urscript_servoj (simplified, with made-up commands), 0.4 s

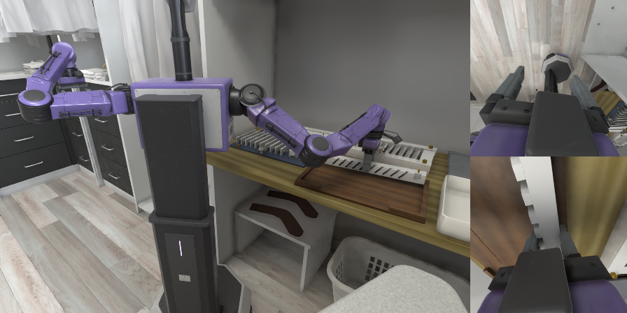R joints 135 136 72 90 -76 -130 -60, 159 -722 48, -1 -2 -100, 88 -47 0, 41. L joints 89 141 122 125 -5 -154 104, 147 535 290, 0 0 -100, 77 -64 0, 94. Torso joints 804. Base. Camera -887 -329 528, 90 14 -40, 15 -99 -2
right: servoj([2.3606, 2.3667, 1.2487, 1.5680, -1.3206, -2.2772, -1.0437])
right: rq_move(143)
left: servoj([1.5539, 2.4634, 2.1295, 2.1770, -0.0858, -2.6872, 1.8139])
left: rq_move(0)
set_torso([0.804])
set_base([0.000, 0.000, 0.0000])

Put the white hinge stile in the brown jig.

right: servoj([2.3775, 2.3596, 1.2289, 1.5297, -1.3240, -2.2547, -1.0727])
right: rq_move(171)
left: servoj([1.5518, 2.4626, 2.1310, 2.1739, -0.0844, -2.6881, 1.8131])
set_torso([0.803])
set_base([0.000, 0.000, -0.0001])
